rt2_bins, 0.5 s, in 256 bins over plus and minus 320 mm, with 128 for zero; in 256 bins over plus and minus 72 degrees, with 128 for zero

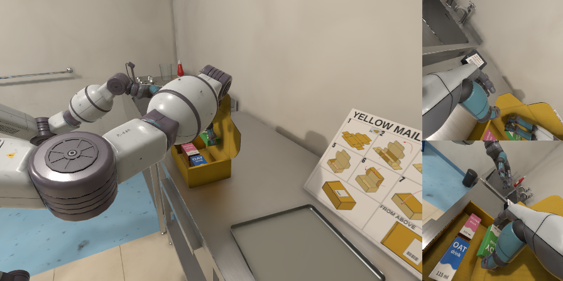R 895 5 132, 17 -1 -99, 6 100 0, 90, tips 21 4 154, 30 114 155, 5 114 154. L 840 241 202, 50 -83 -25, -76 -55 33, 40, tips 21 -28 153, 30 -88 154, 5 -88 155. Base. Camera 579 -737 523, 36 81 -46, 91 -41 -2

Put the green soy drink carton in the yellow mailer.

0 128 128 104 128 127 128 94 128 128 128 128 128 128 128 128 128 128 128 128 128 128 128 169 128 128 128 128 128 128 128 128 128 128 128 128
